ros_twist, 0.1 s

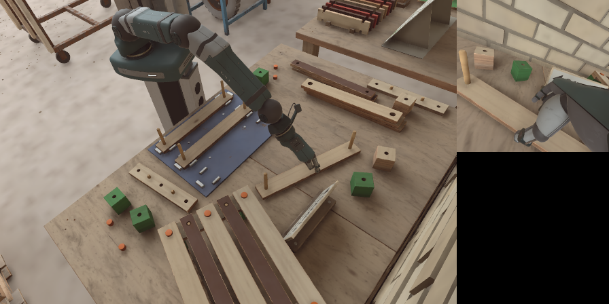R 304 741 901, -23 22 -95, 69 72 0, 46, tips 15 5 125, 15 88 126, 6 43 74. Base. Camera 938 771 1738, -56 -29 -77, -32 94 -12

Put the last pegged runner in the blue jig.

twist: {linear: {x: 0.006, y: 0.003, z: -0.057}, angular: {x: 0.00, y: 0.00, z: 0.00}}
gripper: {position: 0.046}
thumb: {thumb_x: 0.000, thumb_y: 0.000, thumb_z: 0.000}
index: {index_x: 0.000, index_y: 0.000, index_z: 0.000}
middle: {middle_x: 0.000, middle_y: 0.000, middle_z: 0.000}
cmd_vel: {linear: {x: 0.000, y: 0.000}, angular: {z: 0.00}}
